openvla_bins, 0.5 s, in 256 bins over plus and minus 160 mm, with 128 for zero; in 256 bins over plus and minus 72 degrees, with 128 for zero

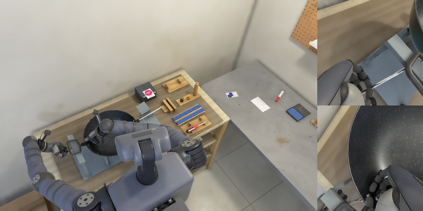R -412 207 1487, -83 53 16, 25 10 96, 3, tips 17 33 106, 18 60 107, 6 43 74, -10 40 66, -21 39 60. L -527 288 1510, 69 69 22, 0 30 -95, 0, tips 17 -40 105, 19 -54 107, 7 -45 63, -10 -43 56, -22 -41 51. Base. Camera 1478, 2 -62 -78

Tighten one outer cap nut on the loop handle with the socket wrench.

128 127 128 128 128 128 0 128 130 127 129 123 128 128 128 128 128 128 128 128 128 128 128 128 128 128 128 128 1 128 128 128 128 128 128 128 128 128 128 128 128 128 128 128 128 128 128
